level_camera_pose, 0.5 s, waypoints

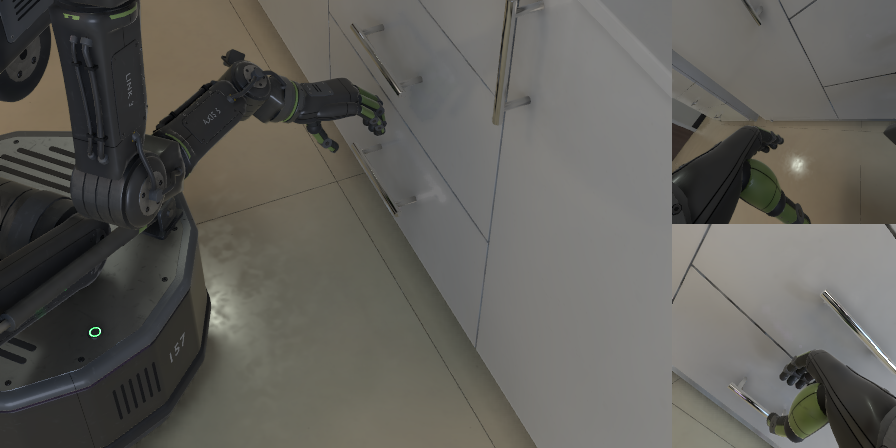R 2 1138 1245, 34 94 8, 83 -34 43, 49, tips 15 16 124, 21 79 125, 4 80 125, -12 81 122, -27 83 109. L -299 981 1359, 0 100 0, -41 0 -91, 96, tips 15 12 123, 21 -106 124, 4 -106 125, -13 -107 122, -28 -104 102. Camera 1420, -1 73 68, 100 2 0
R500785561534594508583466543049t500500500i500500500m500500500r500500500l500500500 L425745590500600500459500409096t500500500i500500500m500500500r500500500l500500500

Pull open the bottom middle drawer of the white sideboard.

R503788564538592508585462536052t500497500i500502500m500501500
